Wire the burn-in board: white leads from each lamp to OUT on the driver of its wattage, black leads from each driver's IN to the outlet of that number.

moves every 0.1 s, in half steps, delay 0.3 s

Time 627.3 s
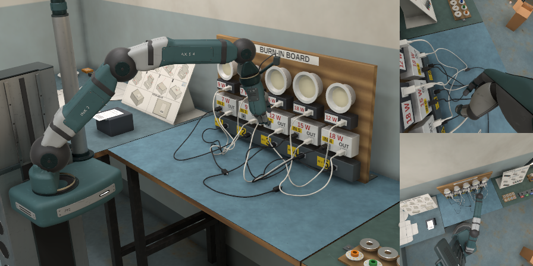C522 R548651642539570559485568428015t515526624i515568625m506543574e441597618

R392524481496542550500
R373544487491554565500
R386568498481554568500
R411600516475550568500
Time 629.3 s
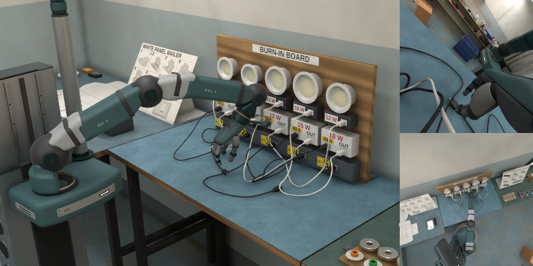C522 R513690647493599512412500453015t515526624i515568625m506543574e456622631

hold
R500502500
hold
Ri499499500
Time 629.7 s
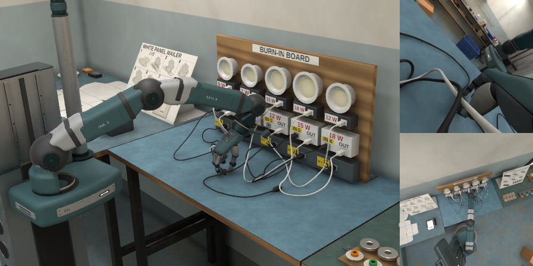C522 R512699648493599512412500452015t515526624i515568625m506543574e457625632

Rt500501500
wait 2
Rt500505500i500495500
hold
Rt500505500i501494500
Rt500505500i501493500
Rt500504500i501493500
Rt500505500i501492499
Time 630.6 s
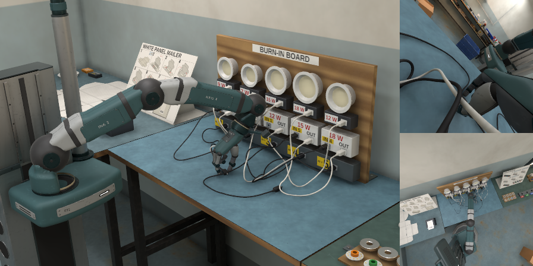C522 R512699648493599512412500452010t515529624i515566626m506543574e457625632

Rt500505500i501491499
Rt500503499i501493498
Rt501507497i502489496m500500498
Rt501512495i502485494m501500497
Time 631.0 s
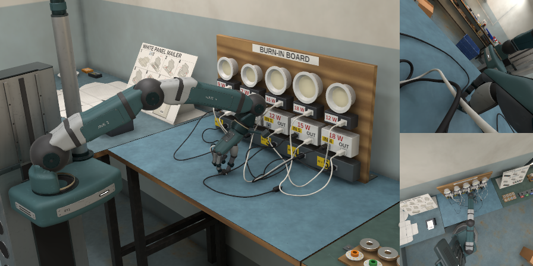C522 R512699648493599512412500452004t515533625i515562627m506543574e457625632

R498498506
R493488514500496500500i502488496m500500497
R486474516m500500497
R479458509m500500497
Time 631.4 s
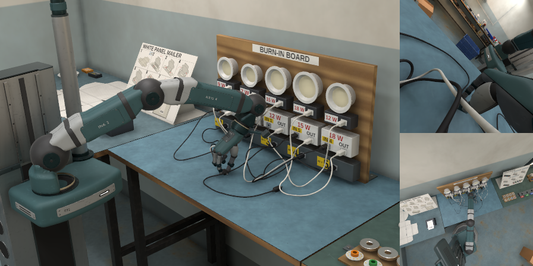C522 R512699648493599512412500452003t515533624i516559626m506543573e457625632

R477446500501498498500t501508498i501491498m500500497
R476442495t501505499i501494499m500500497
R482454497t501506499m500500497
R490478498m500501498
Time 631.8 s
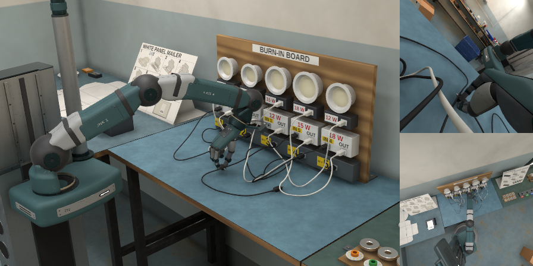C522 R510694651493599512413500451003t515533624i516559626m507544569e455621633

Ri501494498
R501500498499500502500
Ri501492497
hold
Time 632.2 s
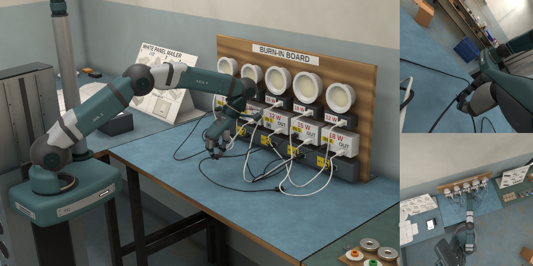C522 R506686650494599512413501450004t515533625i516560626m507544566e450613632

hold
R490498498514484503500t501510497i502490497
R482498497526468505500m500500499
R478496496531460507500m500500498
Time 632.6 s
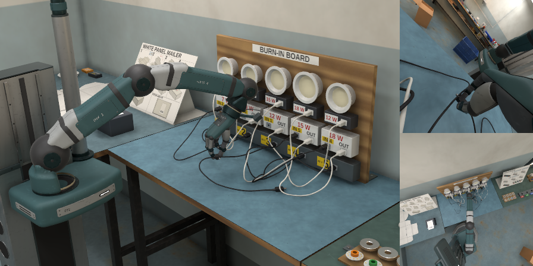C522 R506686650493599512413500450004t515532625i516559626m507545565e451614632

R480496497531458507500
R480496497532458505500
R480496497532458505500
R479496499530458507500t501511497i501489496m500500499
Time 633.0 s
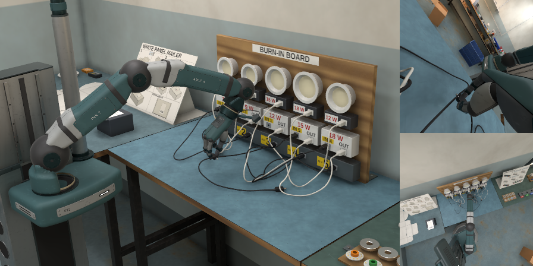C522 R503685650487596524424505435004t515533625i516559626m507545565e448609630

R479496499530458507500t501510497i501489497
R479498499530458505500
R481496499528462504500
R489498500518476504500
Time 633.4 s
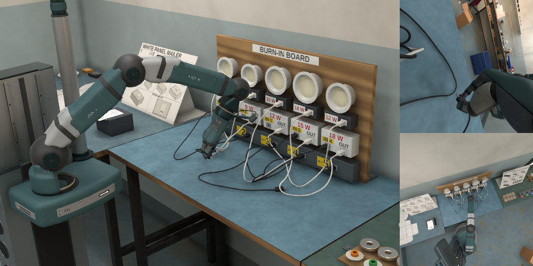C522 R499684650474589537443517420004t515533625i516559626m507545564e445604628

R496498500506490502500
hold
hold
hold
